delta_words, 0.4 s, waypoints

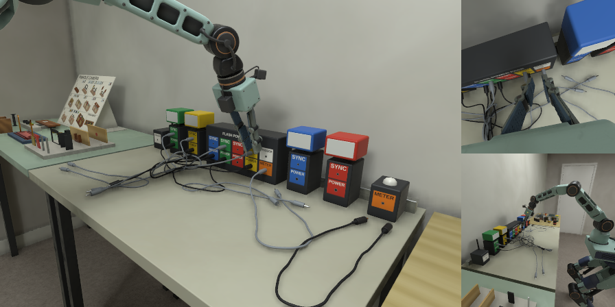R 59 195 783, 29 90 31, 73 0 -68, 22. Base. Camera 312, 0 27 96, 100 -2 0

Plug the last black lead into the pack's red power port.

R right 110 down 18 near 113 cw 5 B500500500
